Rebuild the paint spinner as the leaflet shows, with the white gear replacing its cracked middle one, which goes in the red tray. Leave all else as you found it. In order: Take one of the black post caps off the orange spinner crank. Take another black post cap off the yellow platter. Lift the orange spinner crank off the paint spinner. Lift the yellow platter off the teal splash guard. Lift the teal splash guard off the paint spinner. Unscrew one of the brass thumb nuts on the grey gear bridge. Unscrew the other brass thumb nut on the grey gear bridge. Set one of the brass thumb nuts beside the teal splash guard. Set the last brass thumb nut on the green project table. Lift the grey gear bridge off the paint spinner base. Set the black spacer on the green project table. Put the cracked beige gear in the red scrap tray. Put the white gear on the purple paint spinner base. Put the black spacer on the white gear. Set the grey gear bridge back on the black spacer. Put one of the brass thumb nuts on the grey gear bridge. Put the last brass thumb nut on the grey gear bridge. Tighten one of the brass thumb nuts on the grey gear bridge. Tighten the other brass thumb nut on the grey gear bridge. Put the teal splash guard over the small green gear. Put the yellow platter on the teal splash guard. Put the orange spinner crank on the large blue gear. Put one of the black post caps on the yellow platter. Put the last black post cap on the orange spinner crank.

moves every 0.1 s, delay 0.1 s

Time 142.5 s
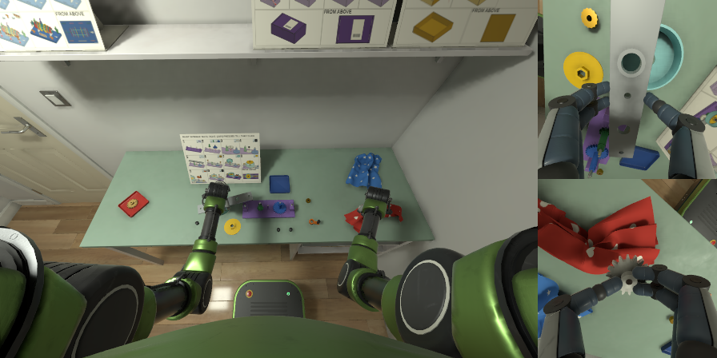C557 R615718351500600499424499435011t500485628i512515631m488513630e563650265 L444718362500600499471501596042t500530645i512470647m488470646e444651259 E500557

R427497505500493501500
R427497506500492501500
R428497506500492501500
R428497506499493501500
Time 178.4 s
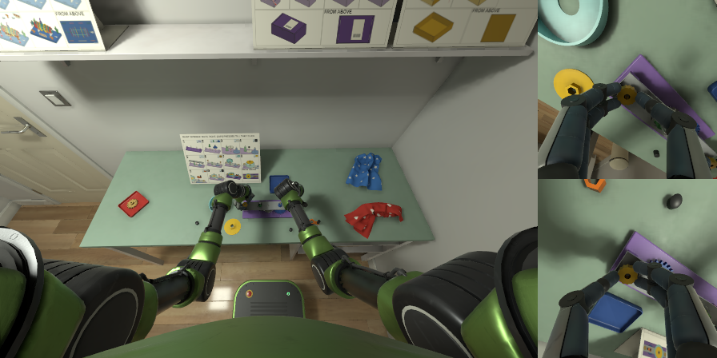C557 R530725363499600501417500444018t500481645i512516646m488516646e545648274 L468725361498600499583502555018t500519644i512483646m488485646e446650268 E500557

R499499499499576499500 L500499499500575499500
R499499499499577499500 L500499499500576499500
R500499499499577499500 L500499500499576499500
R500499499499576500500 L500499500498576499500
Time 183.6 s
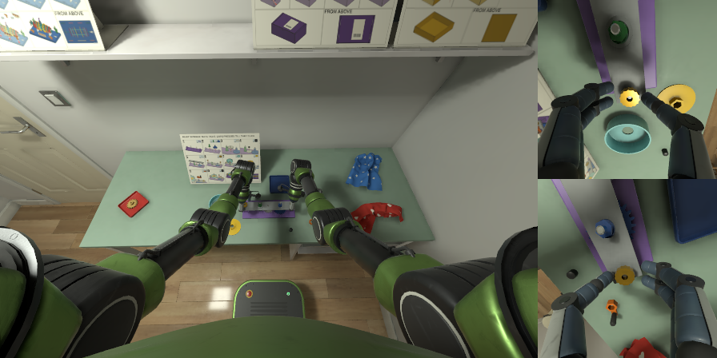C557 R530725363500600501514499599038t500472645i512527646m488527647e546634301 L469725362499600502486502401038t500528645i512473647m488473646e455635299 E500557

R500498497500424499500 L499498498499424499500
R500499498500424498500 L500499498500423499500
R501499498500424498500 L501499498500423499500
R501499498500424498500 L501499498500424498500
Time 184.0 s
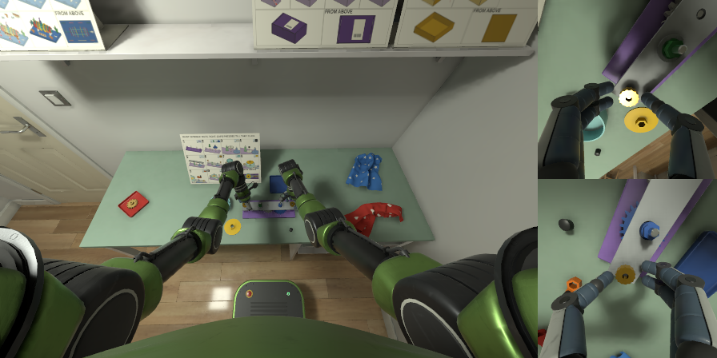C557 R530725363499600500436499577038t500472645i512527646m488527647e541635299 L468725362498600501564502423038t500528645i512473647m488473646e449640293 E500557

R501498498501423498500 L501498498501424498500
R501499498501423499500 L501498498501424498500
R502499498501423499500 L501498498501423499500
R502499499501424499500 L501499499501424499500
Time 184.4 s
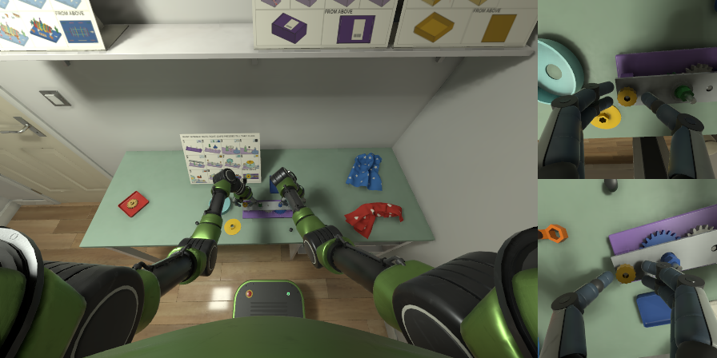C557 R530725363499600500400499504038t500472645i512527646m488527647e541642286 L469725362498600499600502496038t500528645i512473647m488473646e447646279 E500557

R502499499502426499500 L501500499502426500500
R502499500502439499500 L502499501503439499500
R501499500503460499500 L502499501503461499500
hold
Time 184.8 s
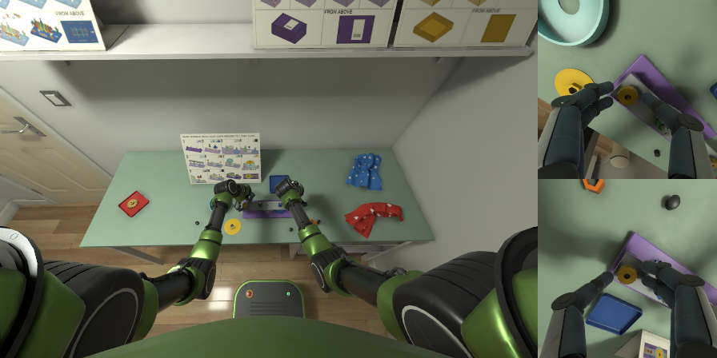C557 R530725363500600499427499432038t500472645i512527646m488527647e546648272 L468725362499600497573502569038t500528645i512473647m488473646e446650267 E500557

L500499500502493500500
L500499500
hold
hold
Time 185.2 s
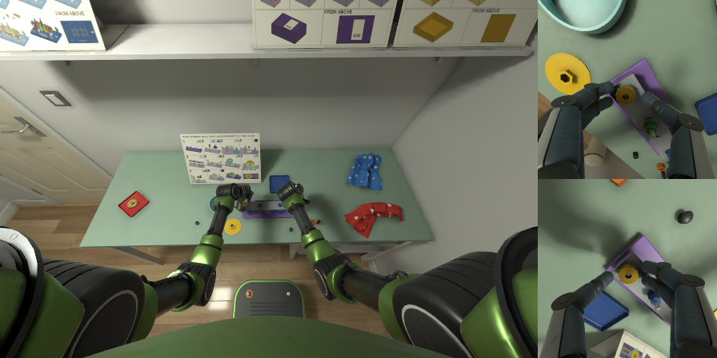C557 R530725363500600501440501420038t500472645i512527646m488527647e547649269 L469725362500600500560500580038t500528645i512473647m488473646e446650264 E500557

hold
hold
hold
L500500498
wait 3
Rt500504500i500497500m500496500 L500499499t500497500i500504500m500503500
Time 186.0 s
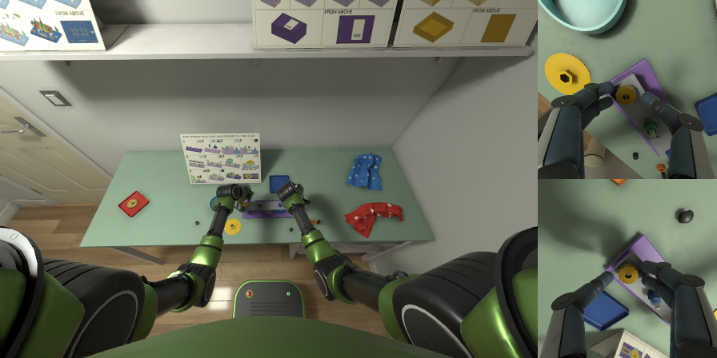C557 R530725363500600501440501420038t500472645i512527646m488527647e547649269 L469725362500600500560500580038t500528645i512473647m488473646e446650264 E500557

Ri500496500m500495500 Lt500496500i500505500m500504500
Rt500504500i500496500m500495500 Li500505500
Rt500504500i500496500m500495500 Lt500496500i500505500m500504500
Rt500504500i500496500m500495500 Lt500496500i500505500m500504500
Rt500504500i500496500m500495500 Li500505500m500504500
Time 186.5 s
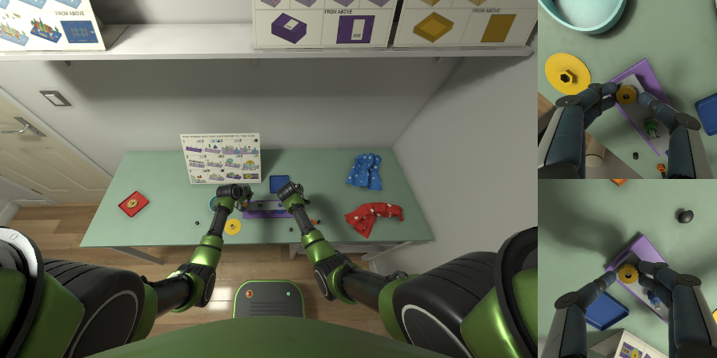C557 R530725363500600501440501420029t500476645i512523646m488522647e547649269 L469725362500600500560500580029t500524645i512478647m488477646e446650264 E500557

Rt500504500i500496500m500495500 Lt500496501i500505500m500504501
Rt500504500i500496500m500495500 Lt500496501i500500499m500504501
Rt500499500i500496500m500498500 Lt500496500i500499499m500504500
Rt500502499i500499500m500498499 Lt500501500m500506500
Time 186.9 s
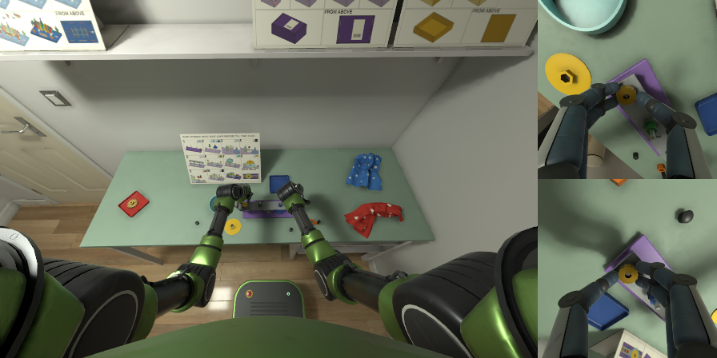C557 R530725363500600501440501420021t500480646i512519646m488517647e547649269 L469725362500600500560500580022t500520646i512481647m488481647e446650264 E500557

Rt500507498i500496499m500494498 Lt500498499i500502500m500502499
Rt500512495i500493497m500491496 Lt500493498i500506499m500505498
Rt500513495i500491496m500490496 Lt500488496i500508498m500507497
Ri500491497 Lt500490497i500506498m500506498
R500499499500504500500t500512496m500490497 L500499499500503500500t500490497i500507498m500507498
R500499498500521501500 L499499498499521501500
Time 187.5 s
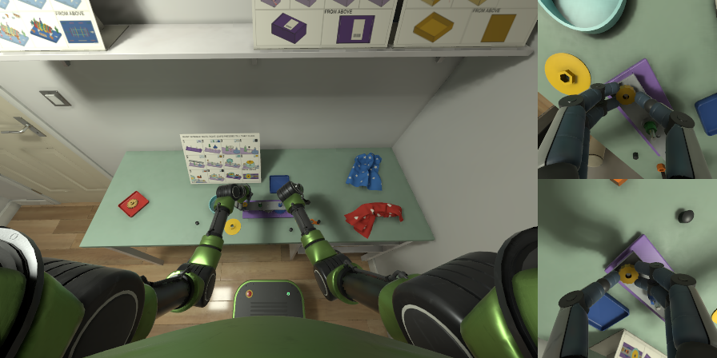C557 R530725363500600501440501420018t500482644i512518646m488516646e547649269 L469725362500600500560500580019t500518645i512481646m488483647e446650264 E500557

R500499498500541501500 L499500498499541501500i500508498
R500499499500559500500 L499500498500559500500t500489496m500507497
R500499499499569500500 L500500498500569499500t500487495i500509497m500507497
R500499499499574499500 L500499499500574499500t500486495m500508497
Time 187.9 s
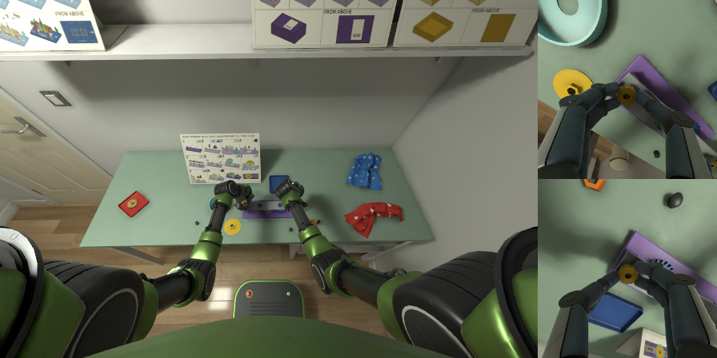C557 R530725363499600501417500445018t500481645i512518646m488516646e545647274 L468725362498600499583502555018t500519646i512482646m488484646e446649268 E500557

R500499498499575499500 L499499499500576499500i500510497
R500499498499576499500 L499499499499576499500t500487495
R500499498499576499500 L499499499499576499500
R499499499499576499500 L499499499498577499500
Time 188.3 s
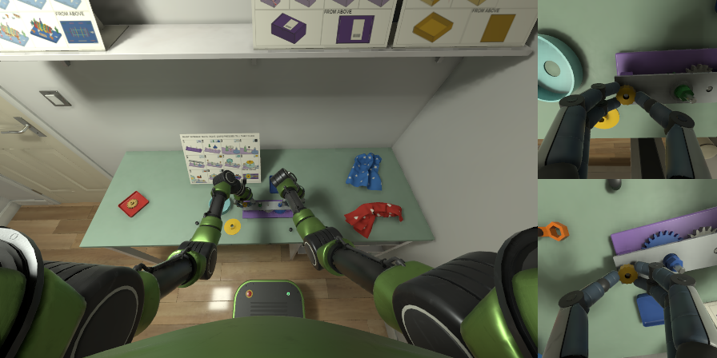C557 R530725363499600501403499523018t500481645i512517646m488515646e540641289 L468725361498600501597502478018t500518645i512482646m488484646e446646281 E500557

R499499499498576500500 L499499500498577499500
R499499499498576500500 L499498500498577500500
R499499499499576501500 L500498500498576500500
R499499500499576501500 L500498500499576500500
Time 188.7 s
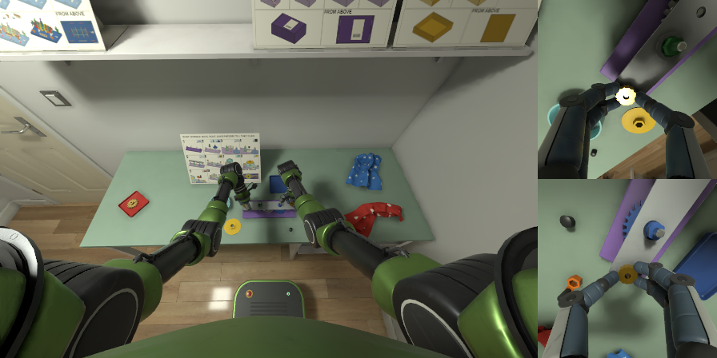C557 R530725363501600501451500587018t500481645i512517646m488515646e541634301 L468725361499600502549502413018t500518645i512482646m488485646e450639295 E500557

R499499500500576501500 L500499500499576500500
R499499500500577501500 L500499500499577501500
R499499500500577501500 L500499500499577501500
R499499500500577502500 L501499500499577502500
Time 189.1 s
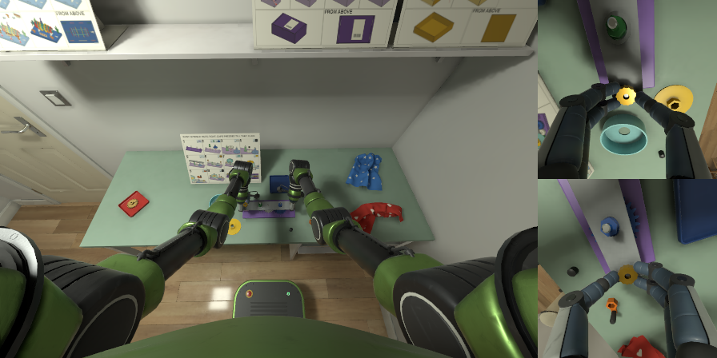C557 R530725363502600500531499595018t500480645i512517646m488515646e547635300 L468725361501600502469502405018t500518645i512482646m488485646e455636299 E500557

R499499500500577502500 L501499500500577502500
R499499501501577502500 L501499499500577501500
R499499501501577502500 L501499499500577501500
R500499501502577501500 L501499499500577501500
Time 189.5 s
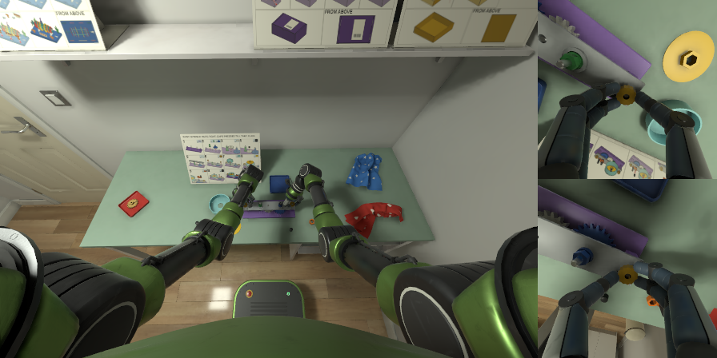C557 R530725362502600499591499541018t500481645i512517646m488515647e552643288 L468725362502600500409502459018t500518645i512482646m488485646e458640291 E500557

R500499500502577501500 L501499499501577502500
R500499500502576501500 L501499499501576501500
R500499500502574501500 L501499498502574501500
R500499501503557501500 L501499499502558501500
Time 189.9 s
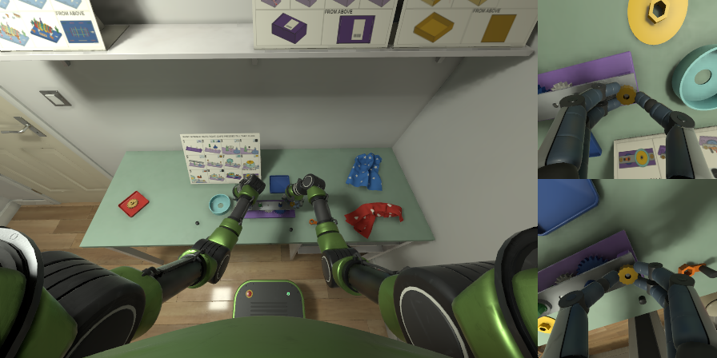C557 R530725363501600498591498460018t500481645i512517646m488515647e553648273 L468725362502600499408502540018t500518645i512482646m488485646e455646277 E500557

R500498501503535501500 L500498498502536501500
hold
Rt500510497i500495498m500493497
Rt500509497 L500499499
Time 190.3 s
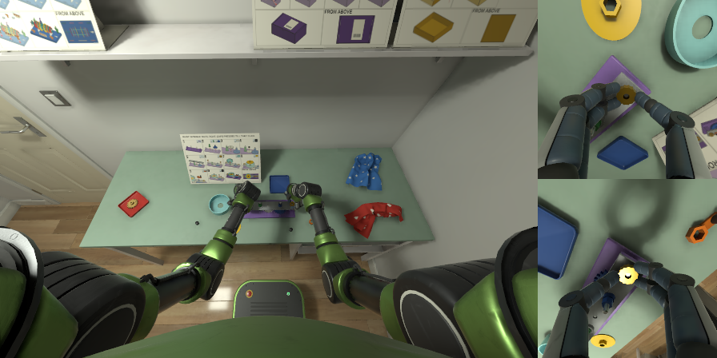C557 R530725363499600499561500421018t500481645i512517646m488516647e552650266 L468725362500600499439501579018t500518645i512482646m488485646e452649269 E500557

R500499500501501500500t500510497i500494498m500491497
Rt500511496i500492497m500490496 Li500511496m500507498
Rt500512496i500491497m500489496
Rt500510496i500492497m500490496 Lt500489496i500510496
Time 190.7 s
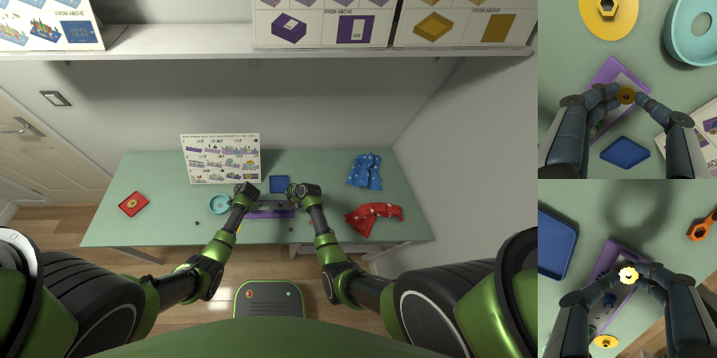C557 R530725363499600500560500420018t500482645i512518646m488516647e552650265 L468725362500600499440501580018t500518645i512482646m488484646e451649269 E500557

Rt500505499i500496499m500496499 Lt500495498i500504498m500503499
Rt500499500i500501500m500501500 Lt500501500i500499500m500500499
Rt500498500i500502500m500502500 Lt500502500i500498500m500498500
Rt500497500i500503500m500503500 Lt500503500i500497500m500497500
Rt500496500i500504500m500503500 Lt500503500i500496500m500496500
Rt500493500i500507500m500509500 Lt500508500i500493500m500490500
Ri500505500m500509499 Lt500506500
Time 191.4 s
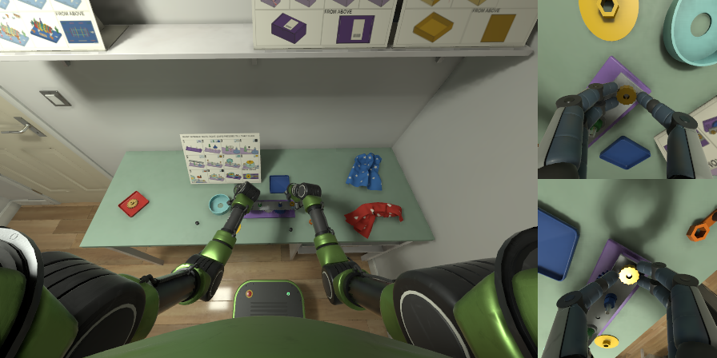C557 R530725363499600500560501420026t500478645i512522646m488521647e552650265 L468725362500600499440501580026t500522645i512478646m488481646e451649269 E500557

Ri500504500m500506499 Lt500505500i500496500
Rm500502500 Lm500498500
R500499499500499500500
R501499498500484500500t500499500 L500499499500485500500
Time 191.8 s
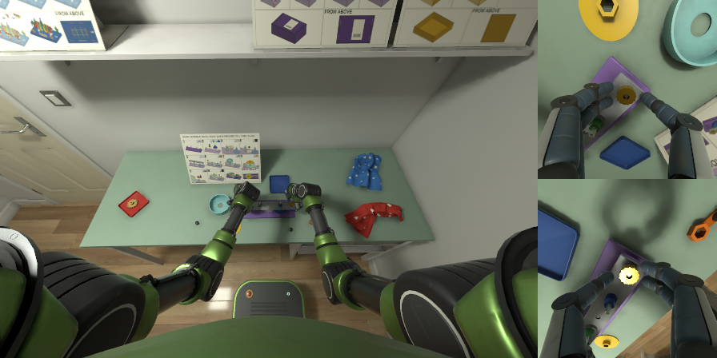C557 R530725363499600500560501420037t500473645i512527646m488528646e552650265 L468725362500600499440501580038t500528645i512473647m488473646e451649269 E500557

R501499498500463500500 L500499498500463500500
R501499499500443500500 L500499499500443500500
R500498500500432500500 L501498500500431500500
R499498502500427501500 L500498501500427501500
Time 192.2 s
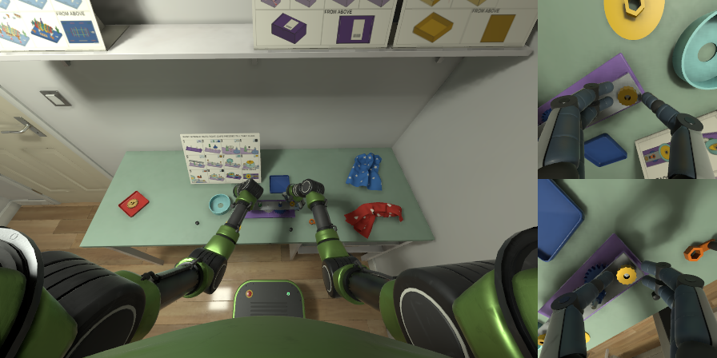C557 R530725363501600499586499449038t500472645i512527646m488527647e553649269 L468725362501600500414501551038t500528645i512473647m488473646e453648273 E500557

R498497501500425501500 L500497500500425501500
R499497500499424501500 L499497499499424501500
R499497499499424501500 L499497498499424501500
R499497499499424501500 L499497498498424501500
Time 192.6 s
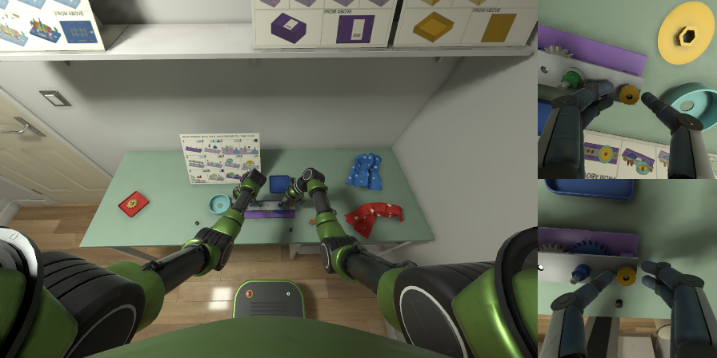C557 R530725363501600501596499528038t500472645i512527646m488527647e552645283 L468725362502600501404502471038t500528645i512473647m488473646e458642286 E500557

R499497498498424501500 L498498498498424500500
R499498498498424500500 L498498498498424500500
R498498497498424499500 L498498498499424500500
R499498497499424499500 L499498498499424499500
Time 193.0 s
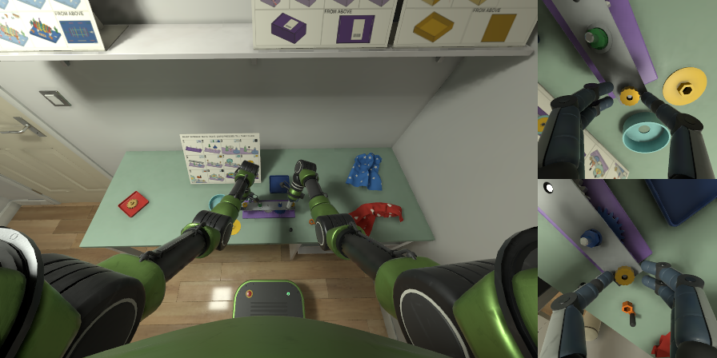C557 R530725363500600501544499590038t500472645i512527646m488527647e549637297 L468725362500600502457501410038t500528645i512473647m488473646e457636298 E500557

R499497497499424499500 L500498498499424499500
R499497497499424499500 L500498497499424499500
R500498497499424498500 L500498498499424499500
R500499498500424498500 L500499498500424498500
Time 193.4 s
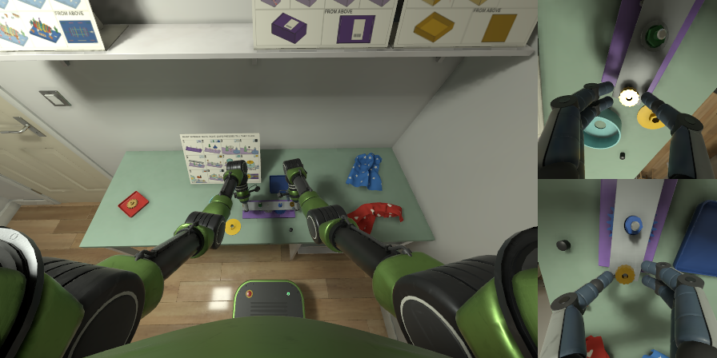C557 R530725363499600501463499593038t500472645i512527646m488527647e543633302 L468725362498600501537502407038t500528645i512473647m488473646e452637298 E500557

R501499498500424498500 L500499498500424498500
R501499498500423498500 L501499498500424498500
R501499498501423499500 L501499498501424499500
R501499498501423499500 L501499498501423499500
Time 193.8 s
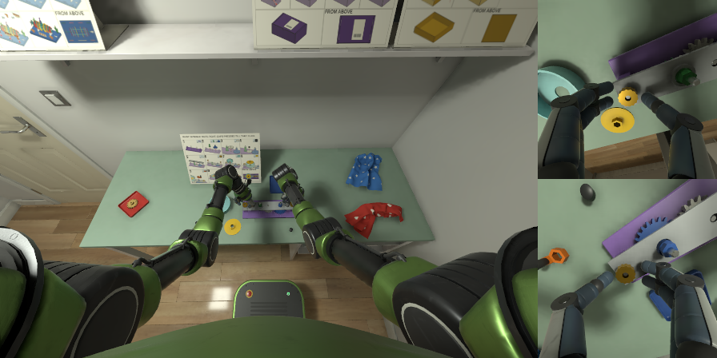C557 R530725363499600500406499535038t500472645i512527646m488527647e540638293 L468725362498600500594501465038t500528645i512473647m488473646e447643287 E500557

R502499499501424499500 L501499498501423499500
R502499499501425499500 L501499499502424499500
R501500499502426499500 L501500499502426500500
R501499500502438499500 L502499500503439499500
